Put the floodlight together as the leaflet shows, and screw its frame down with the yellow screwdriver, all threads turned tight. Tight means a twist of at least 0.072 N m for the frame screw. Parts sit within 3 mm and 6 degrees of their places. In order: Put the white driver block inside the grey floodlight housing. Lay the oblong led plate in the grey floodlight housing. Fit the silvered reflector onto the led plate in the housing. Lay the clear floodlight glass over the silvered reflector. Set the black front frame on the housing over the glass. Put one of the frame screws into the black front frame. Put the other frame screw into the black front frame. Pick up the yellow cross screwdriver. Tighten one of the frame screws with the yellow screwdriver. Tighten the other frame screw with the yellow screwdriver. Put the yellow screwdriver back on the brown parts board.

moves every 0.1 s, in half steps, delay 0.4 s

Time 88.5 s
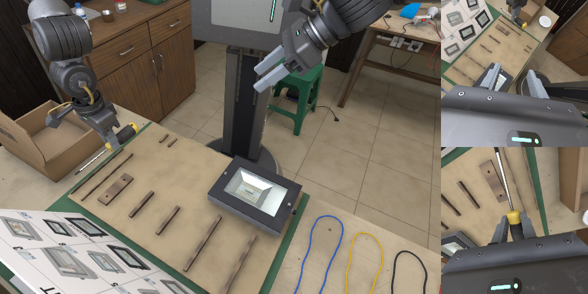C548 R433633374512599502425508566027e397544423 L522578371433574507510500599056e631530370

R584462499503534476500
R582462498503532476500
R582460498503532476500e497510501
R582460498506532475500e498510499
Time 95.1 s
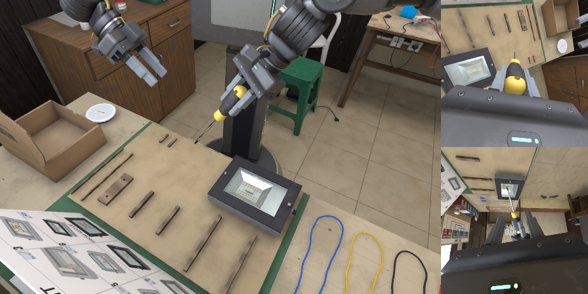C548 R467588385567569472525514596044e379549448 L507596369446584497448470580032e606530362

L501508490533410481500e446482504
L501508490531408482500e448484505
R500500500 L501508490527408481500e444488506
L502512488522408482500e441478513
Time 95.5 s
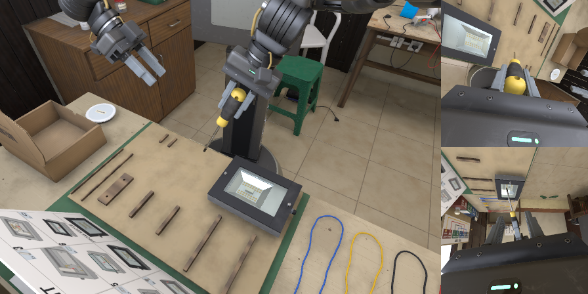C548 R467588385566570473525514596044e378549449 L508597367461592495411464528032e596525362

L500512487519406481500e440472517
L499512489517406480500e437468522
L499514491515408479500e437478520
L500526492512414481500e440488517
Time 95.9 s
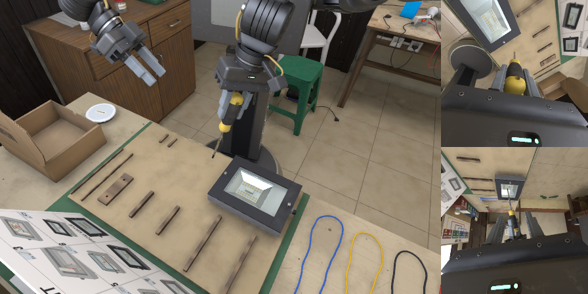C548 R467588385566570472525514596044e378549449 L508599365477597495410477463032e586522363

L500538492511426485500e450508507
L499542496507454490500
L501538498503480497500
L502522501
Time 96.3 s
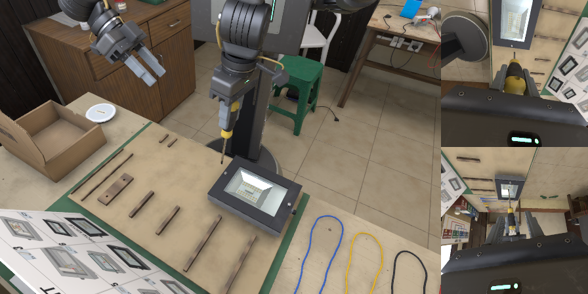C548 R467588385566570473525514596044e378549449 L508602362494600497448494415032e574517366

L502508501
L502500501500500500500
hold
hold
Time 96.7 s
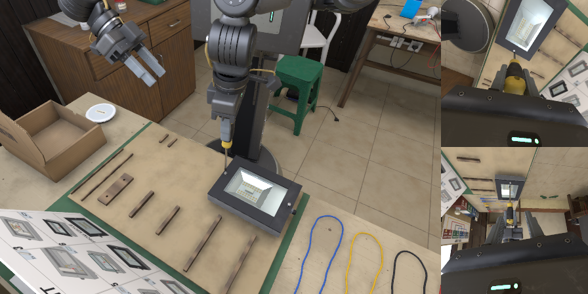C548 R467588385566569473525514596044e378549449 L508610362500600500474500403032e566520367

L500498500
hold
hold
hold
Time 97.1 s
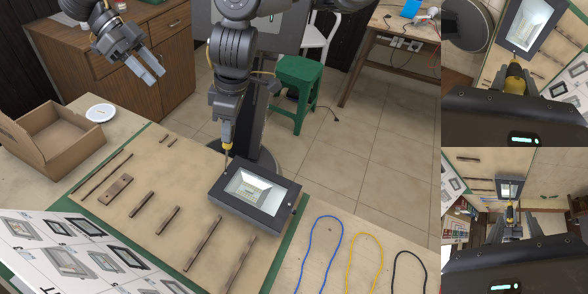C548 R467588385566569473525514596044e378549449 L508610362500600500474500403032e567521366

L501502503
L501506503500494500500
L501506503500468500500
L501502503500440500500e501506496
L500500500500422500500e497494503
L500500500500424500500
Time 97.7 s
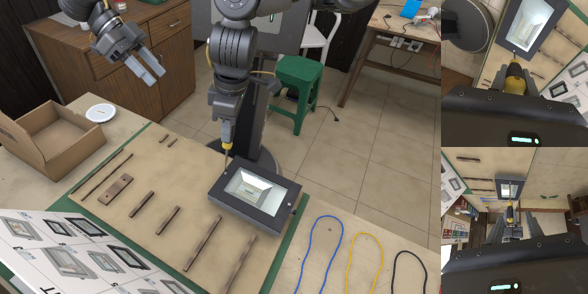C548 R467588385566569473525514596044e378549449 L508610362500600500474500403032e567521366

L500508500500450500500
L499516502500486500500
L500514500500542500500e497496503
L502508501500588500500e495484509
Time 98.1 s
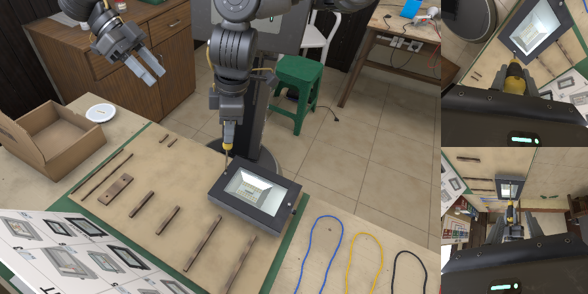C548 R467588385566570473525514596044e378549449 L508611362500600500507500400032e567522366

L502510501500616500500e498490506
L500510500500622500500
L501510498501624498500
L501510498500624500500
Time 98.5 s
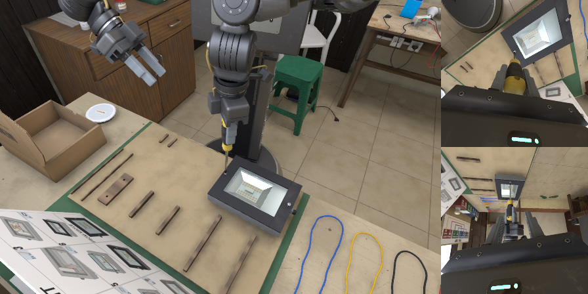C548 R467588385566570472525514596044e378549449 L508612362500600500520500402032e566522366

L500510500500624500500e490480512
L500510500500624500500e490478513
L500508500500624500500e489478515
L500508500500624500500e490482513
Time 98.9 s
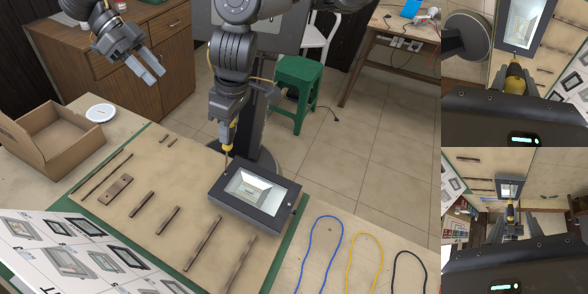C548 R467588385566569472525514596044e378549449 L508612362500600500444500417032e566519367

L500508500500624500500e487480515
L500508500500624500500
L500508500500624500500
L500508500500624500500
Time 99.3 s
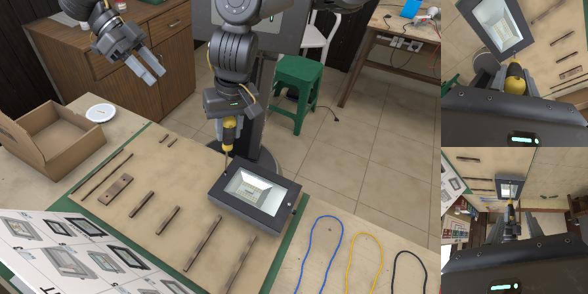C548 R467588385566569472525514596044e378549449 L508612362500600500401500485032e564514370

L500508500500624500500e497498503
L500508500500624500500e501504498
L501508498502624501500e504508493
L501508498502624501500e501504496
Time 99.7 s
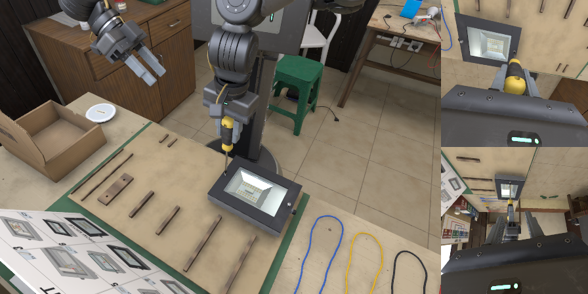C548 R467588385566569472525514596044e378549449 L508612362500600500423500563032e562510373

L500508500502624501500e498500499
L499508502500624500500e499504497
L499508502500624500500e501504498
L500508500502624501500e504508495
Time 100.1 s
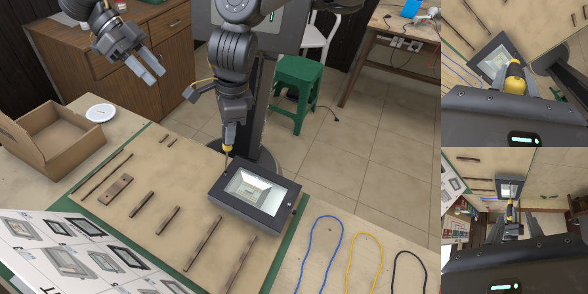C548 R467588385566569472525514596044e378549449 L508612362501600500494500600032e561509374

L500508500502624501500
L500508500502616501500
L500508500502578501500
hold
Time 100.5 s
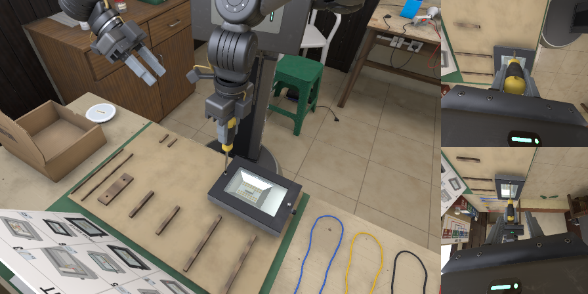C548 R467588385566569472525514596044e378549449 L508612362501600499570500572032e561509374

hold
hold
L499498502500492500500
L499490502500476500500
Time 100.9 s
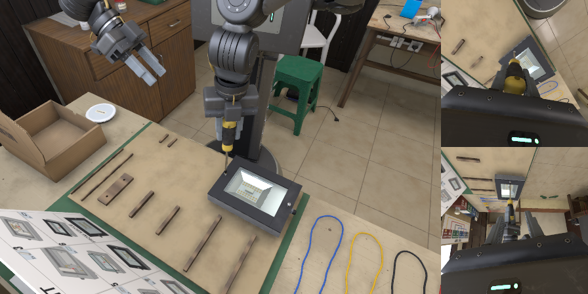C548 R467588385566570472525514596044e378549449 L508612362500600500600500508032e560507375

L499490502500440500500
L500492500500406500500
L500498500500384500500
L501500498500380500500
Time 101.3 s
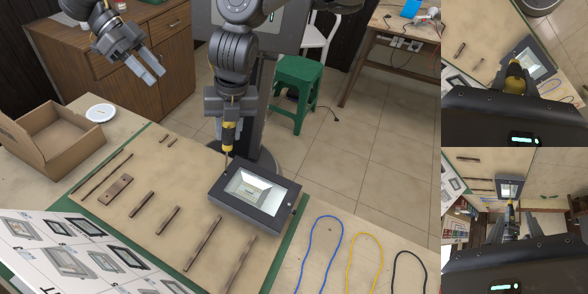C548 R467588385566569472525514596044e378549449 L508612362500600500600500507032e560507375

L501500498500378500500
L502500501500378500500e510518487
L502500501500378500500
L501500503500378500500
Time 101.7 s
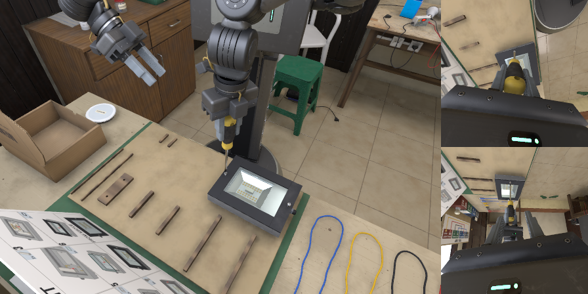C548 R467588385566569472525514596044e378549449 L508611362500600500582500558032e562510373

L500498500500380500500
L500500500500378500500
L500500500498378499500
L502500501498378499500e503518490
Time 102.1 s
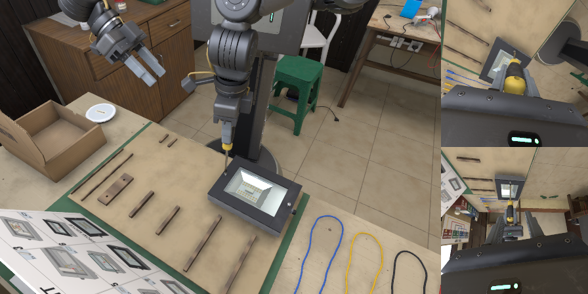C548 R467588385566569473525514596044e378549449 L508611362500600500512500599032e564514370

L500498500500378500500
L500500500500378500500
L500500500500380500500e501504498
L502500501500380500500
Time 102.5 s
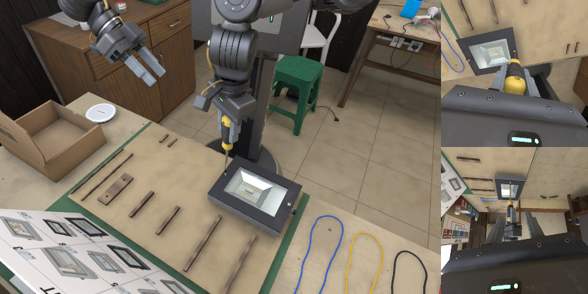C548 R467588385566570473525514596044e378549449 L508611362500600500434500576032e566519367

L499498502500378500500e499492504
L501500503500378500500e499496502
L500500500500380500500
L500500500500378500500e500498500
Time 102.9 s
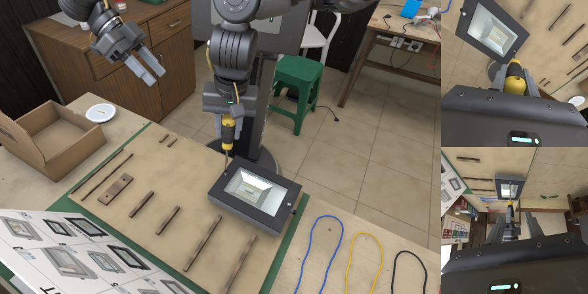C548 R467588385566570473525514596044e378549449 L508611362500600500400500502032e567522365

L500500500500378500500
L500500500500384500500e501506498
L499508502500410500500
L500514500500448500500e501526490
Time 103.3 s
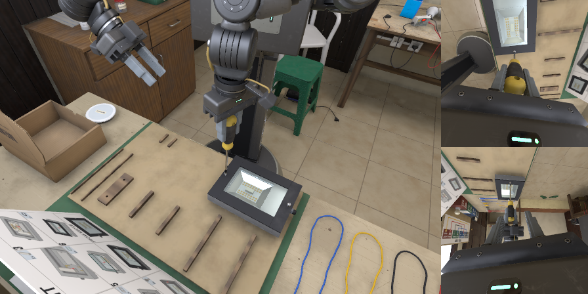C548 R467588385566569473525514596044e378549449 L508611362500600500430500428032e567522365

L500512500500514500500e500516494
L502508501500574500500e502496501
L502508501500610500500e498486506
L502508501500618500500e495482509
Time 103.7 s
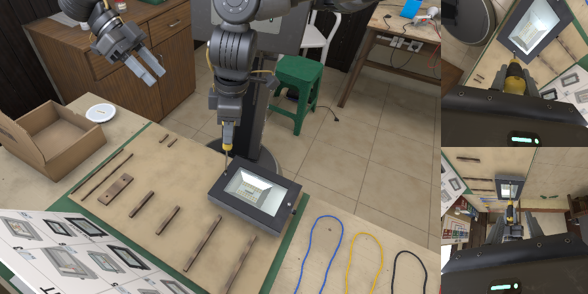C548 R467588385566569473525514596044e378549449 L508612362500600500499500400032e567524365

L500508500501620498500e493482510
L500508500501620498500e493482510
L500508500500620500500e493482510
L503508499500620500500e495480511
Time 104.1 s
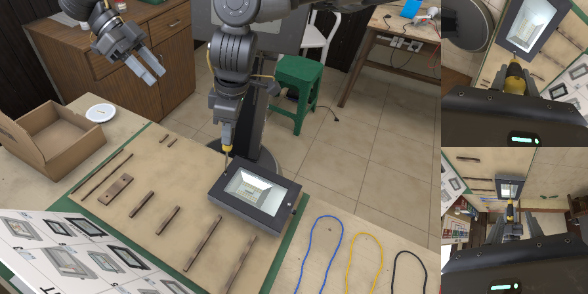C548 R467588385566569472525514596044e378549449 L508612362500600500467500406032e567524365

L501508498500620500500e493480510
L500508500500620500500e490482512
L500508500500620500500e490480513
L500508500500620500500
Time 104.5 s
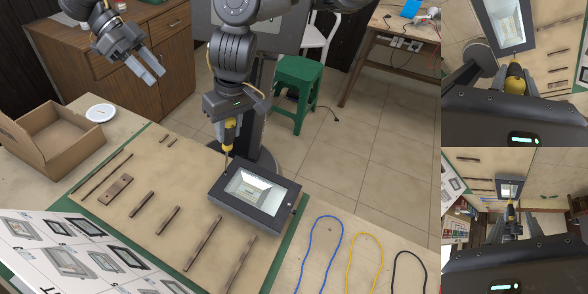C548 R467588385566569472525514596044e378549449 L508612362500600500409500458032e566519367

L500508500500620500500
L500508500500620500500
L500508500500620500500
L500508500500622500500
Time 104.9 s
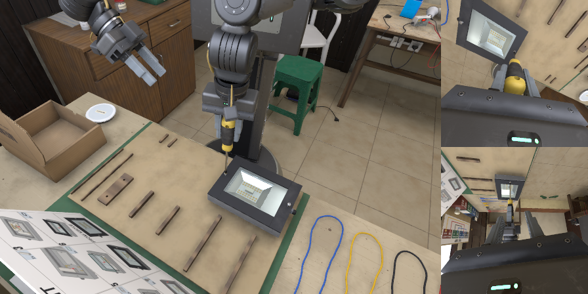C548 R467588385566570473525514596044e378549449 L508612362500600500407500536032e564515370

L500508500500620500500e494492506
L500508500502620501500e494494505
L500508500502620501500e500500500
L500508500502622501500e500502500
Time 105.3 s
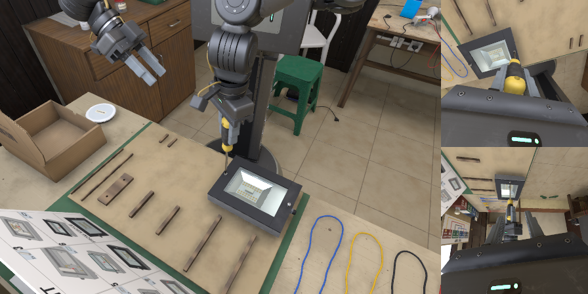C548 R467588385566569472525514596044e378549449 L508612362500600500460500592032e562511372

L500508500502620501500e501504498
L500508500502620501500e502506494
L499508502502620501500e502506494
L499508502502614501500
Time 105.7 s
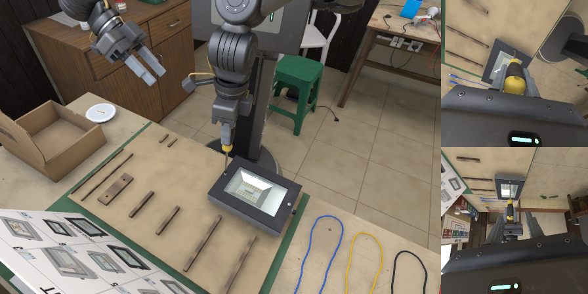C548 R467588385566569472525514596044e378549449 L508612362500600500538500592032e561509374

L500508500502576501500
L500508500502534501500
hold
hold
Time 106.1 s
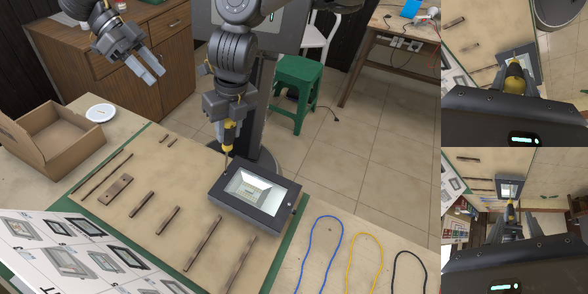C548 R467588385566569472525514596044e378549449 L508612362500600500593500537032e561509374

L501498503500492500500
L501490503500476500500
L500490500502440501500
L500494500502406501500
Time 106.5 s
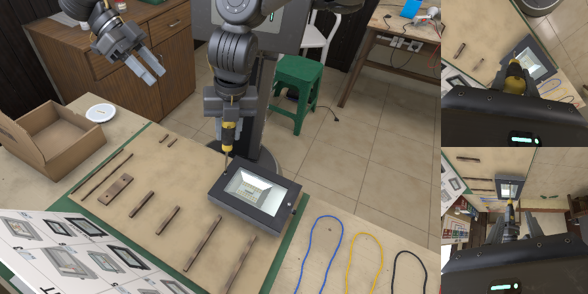C548 R467588385566569472525514596044e378549449 L508613362500600500600500505032e560508375

L500498500500384500500
L500498500498380499500
L500500500500378500500
L500500500500378500500
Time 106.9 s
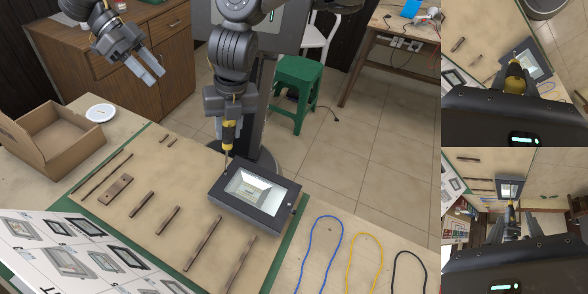C548 R467588385566569473525514596044e378549449 L508611362500600500597500523032e561508374

L502500501500378500500e508520488
L502500501498380499500
L500500500498378499500
L500498500500378500500
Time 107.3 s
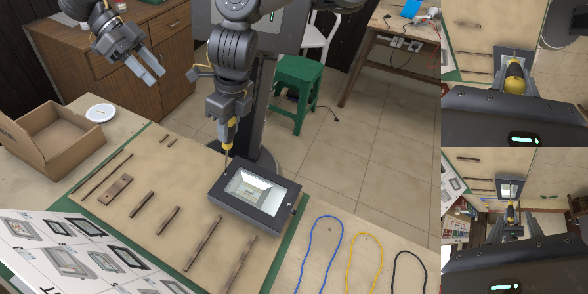C548 R467588385566569473525514596044e378549449 L508611362500600500551500586032e564513371

L500500500500378500500
L500500500500378500500e505520489
L500500500500378500500
L500498500500378500500e503500499
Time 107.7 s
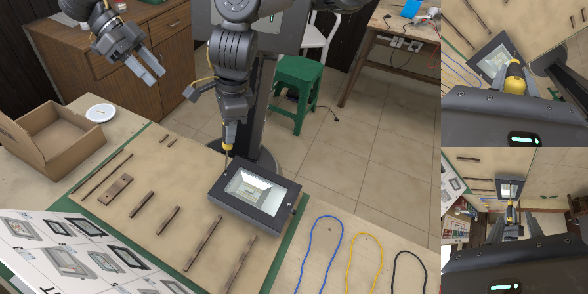C548 R467588385566569473525514596044e378549449 L508611362500600500471500596032e565517368

L501500503500378500500
L501500503500378500500e500500500
L501500503500378500500e499498502
L500498500500378500500
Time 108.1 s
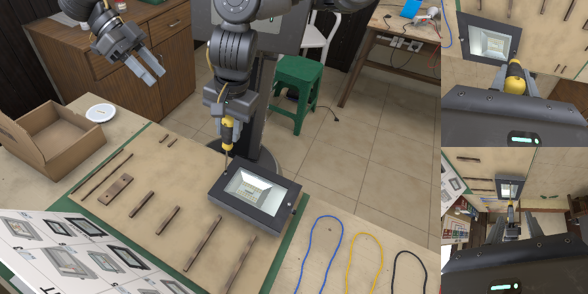C548 R467588385566570473525514596044e378549449 L508611362500600500410500543032e567522366

L500498500500378500500e497494503
L500500500500378500500
L500500500500378500500e497498501
L500502500500382500500e499498502
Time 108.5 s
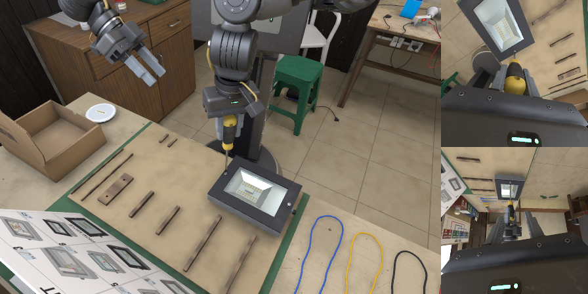C548 R467588385566569473525514596044e378549449 L508611362500600500407500462032e567522366

L500508500500408500500
L499514502500448500500
L500512500500514500500
L502508501500574500500e496486507
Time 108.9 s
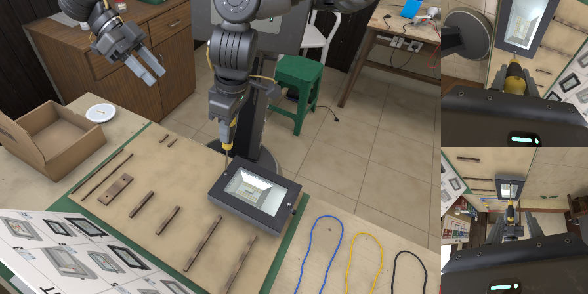C548 R467588385566569473525514596044e378549449 L508611362500600500466500406032e567522365

L502508501500610500500e496484507
L500508500500620500500e496488505
L501508498501620498500
L501508498501620498500
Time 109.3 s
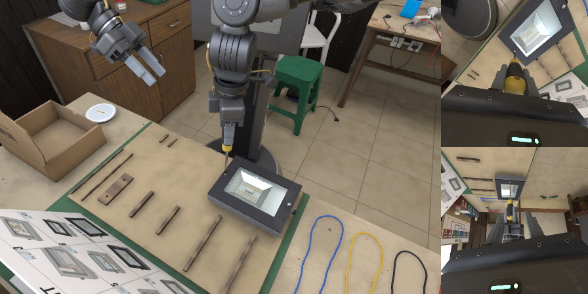C548 R467588385566569472525514596044e378549449 L508613362500600500502500400032e566523365

L500508500500620500500
L502508501500622500500e492480512
L500508500500620500500e491478514
L500508500500620500500e491480514
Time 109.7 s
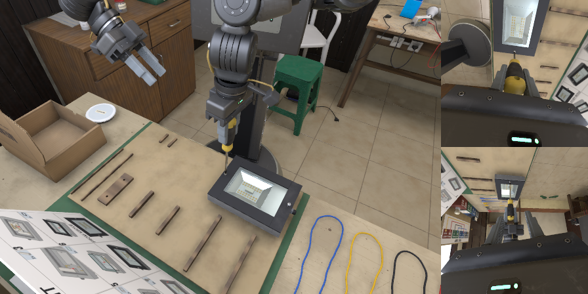C548 R467588385566569472525514596044e378549449 L508613362500600500433500426032e566519367

L500508500500618500500e490482513
L500508500500620500500e487482515
L500508500500622500500e489480515
L500508500500622500500e489482515
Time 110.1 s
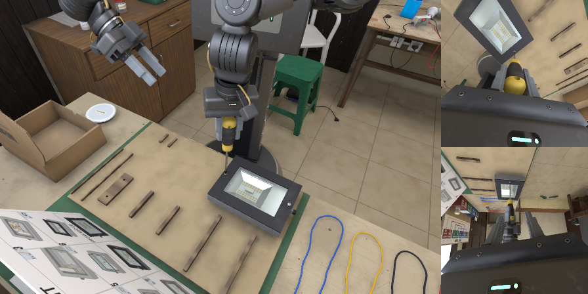C548 R467588385566569472525514596044e378549449 L508613362500600500400500497032e564515369

L500508500500622500500e494492506
L500508500500620500500e497500501
L500508500502620501500e501506496
L500508500502620501500e501504498
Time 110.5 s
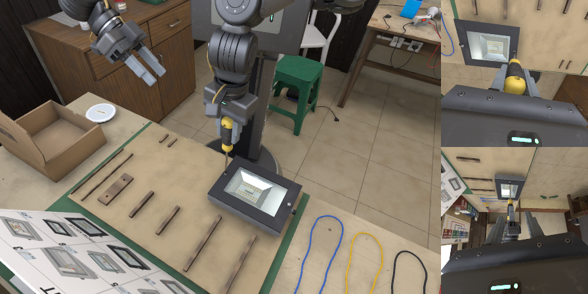C548 R467588385566569472525514596044e378549449 L508613362500600500428500569032e562511372

L500508500502618501500e502506494
L500508500502620501500e501506496
L500508500502622501500e498502499
L500508500502620501500e495498503
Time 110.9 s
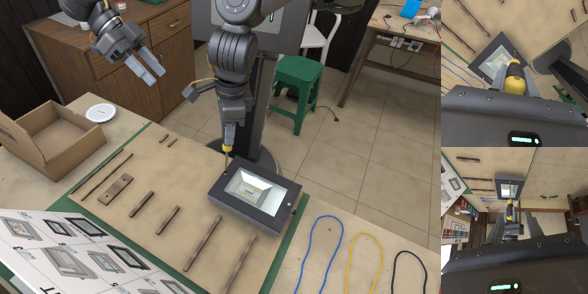C548 R467588385566569472525514596044e378549449 L508613362500600500500500600032e561509374

L499508502500618500500
L499508502500612500500
L499508502502576501500
L500508500502536501500
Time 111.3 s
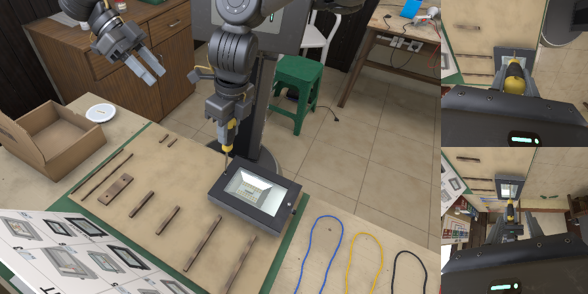C548 R467588385566569472525514596044e378549449 L508613362500600500572500570032e561509374

hold
hold
hold
L499498502500492500500
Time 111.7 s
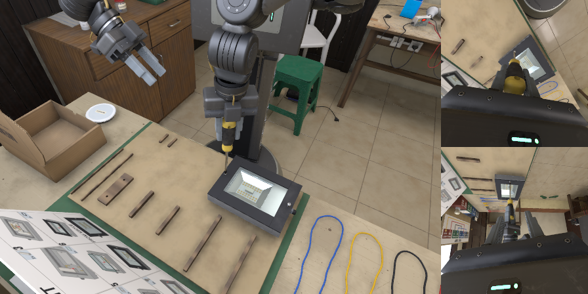C548 R467588385566569472525514596044e378549449 L508613362500600499600500508032e560507376

L499490502500476500500
L500490500502440501500
L502492501502404501500
L502498501500384500500
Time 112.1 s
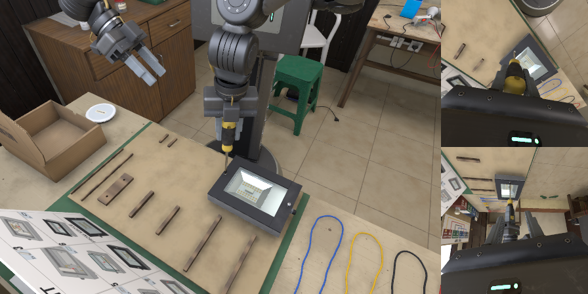C548 R467588385566569472525514596044e378549449 L508613362500600500600500504032e559507376

L500500500500380500500
L500500500500378500500e509520486
L500500500500380500500
L500498500498378499500
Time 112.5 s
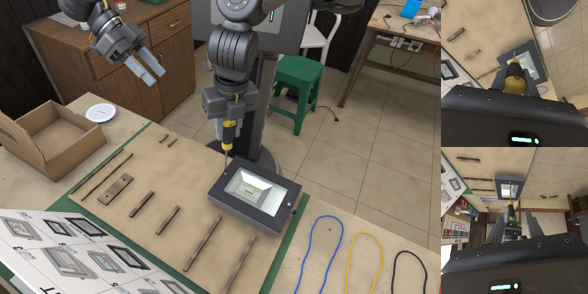C548 R467588385566569473525514596044e378549449 L508611362500600500591500541032e561508375

L500500500500378500500
L500500500500378500500
L500500500500378500500
L502500501500378500500e505518489
